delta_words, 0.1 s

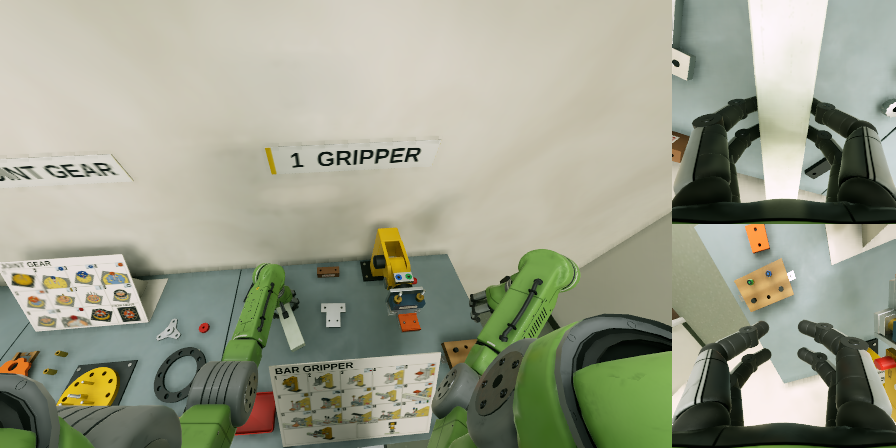R 430 661 228, 0 100 0, -96 0 27, 32, tips 18 -24 147, 18 24 147, -18 24 147, -18 -24 146. L -201 872 327, 0 100 0, -89 0 -46, 44, tips 18 30 146, 18 -30 146, -18 -30 146, -18 30 146. Base. Camera 1681, 0 76 65, 100 0 0

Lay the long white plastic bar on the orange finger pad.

R left 2 up 2 away 5 ccw 1 open 4t500497500i500503500m500503500r500497500 L up 2 away 3 tipright 1 close 15t500475491i500535486m500536485r500465486 B500500500
